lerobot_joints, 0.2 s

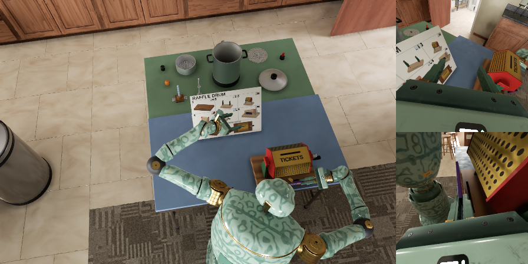R joints 86 41 -80 83 -67 99 -137, 483 -101 88, -54 75 -37, 74 64 21, 7. L joints 66 112 -31 129 -74 35 -12, 501 350 324, 81 -41 -42, -46 -89 -1, 76. Torso joints 172. Base. Camera -304 5 1758, 39 29 -87, 53 -84 -4
{"right_j1.pos": 85.8, "right_j2.pos": 41.3, "right_j3.pos": -79.9, "right_j4.pos": 83.4, "right_j5.pos": -66.8, "right_j6.pos": 99.2, "right_j7.pos": -136.7, "right_grip.pos": 6, "left_j1.pos": 65.5, "left_j2.pos": 111.7, "left_j3.pos": -31.4, "left_j4.pos": 129.2, "left_j5.pos": -74.1, "left_j6.pos": 35.2, "left_j7.pos": -11.7, "left_grip.pos": 69, "t1.pos": 172.0, "forward.pos": 0.0, "left.pos": 0.0, "turn_left.pos": 0.0}

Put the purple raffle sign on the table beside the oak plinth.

{"right_j1.pos": 87.2, "right_j2.pos": 39.2, "right_j3.pos": -80.4, "right_j4.pos": 80.7, "right_j5.pos": -67.8, "right_j6.pos": 99.7, "right_j7.pos": -135.8, "right_grip.pos": 0, "left_j1.pos": 65.5, "left_j2.pos": 111.7, "left_j3.pos": -31.4, "left_j4.pos": 129.2, "left_j5.pos": -74.1, "left_j6.pos": 35.3, "left_j7.pos": -11.8, "left_grip.pos": 69, "t1.pos": 172.0, "forward.pos": 0.0, "left.pos": 0.1, "turn_left.pos": 0.0}
